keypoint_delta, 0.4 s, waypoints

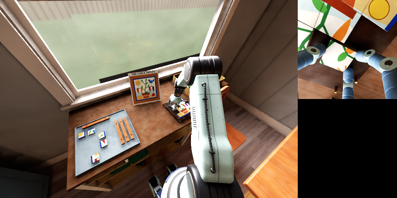R 216 684 560, -3 100 -3, -86 -4 -50, 44, tips 0 -46 146, 19 12 148, -18 13 148. Base. Camera 717, 0 72 69, 100 0 0

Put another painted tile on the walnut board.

R501501499496500498504500502t500499500i501499499m499499499 B500500500
